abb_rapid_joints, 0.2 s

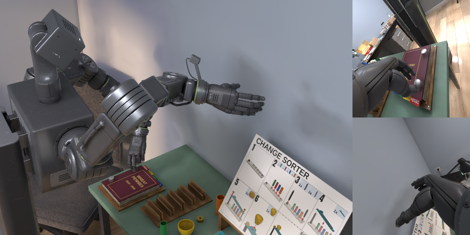R joints -6 142 24 134 -127 76 12, 508 -283 1395, 96 9 -27, 11 -99 5, 81, tips 13 -10 103, 18 89 104, 3 90 105, -11 90 102, -24 88 86. L joints 66 48 -113 70 -53 63 53, 399 284 805, 0 1 -100, 64 76 0, 22, tips 14 -23 104, 19 -59 105, 4 -57 105, -9 -36 48, -18 -35 43. Torso joints 829. Base. Camera -261 -1368 2208, 38 74 -56, 89 -46 -2
T_ROB_R: MoveAbsJ [-6.3,141.8,24.4,133.8,-126.6,76.1,11.9], vmax, fine, tool0;
T_ROB_R: g_MoveTo 80.6;
T_ROB_R: Set_thumb [12.5,-10.4,103.3];
T_ROB_R: Set_index [17.8,89.0,104.3];
T_ROB_R: Set_middle [3.3,89.6,105.3];
T_ROB_R: Set_ring [-10.6,89.9,102.2];
T_ROB_R: Set_little [-23.6,87.8,85.8];
T_ROB_L: MoveAbsJ [65.8,47.8,-113.2,70.4,-52.6,62.6,52.7], vmax, fine, tool0;
T_ROB_L: g_MoveTo 22.1;
T_ROB_L: Set_thumb [14.0,-23.1,103.5];
T_ROB_L: Set_index [19.5,-58.9,104.9];
T_ROB_L: Set_middle [3.8,-56.6,104.5];
T_ROB_L: Set_ring [-8.8,-36.0,47.7];
T_ROB_L: Set_little [-18.2,-34.7,43.3];
Set_torso [829.2];
Set_base [0.0,0.0,0.0];

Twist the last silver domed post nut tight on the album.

T_ROB_L: MoveAbsJ [69.2,54.7,-113.3,80.5,-52.8,58.8,61.4], vmax, fine, tool0;
T_ROB_L: g_MoveTo 36.7;
T_ROB_L: Set_thumb [13.0,-15.7,104.0];
T_ROB_L: Set_index [19.5,-64.7,105.4];
T_ROB_L: Set_middle [4.9,-62.9,105.0];
T_ROB_L: Set_ring [-8.8,-33.3,52.8];
T_ROB_L: Set_little [-18.2,-33.6,46.8];
Set_base [-0.1,0.1,0.0];
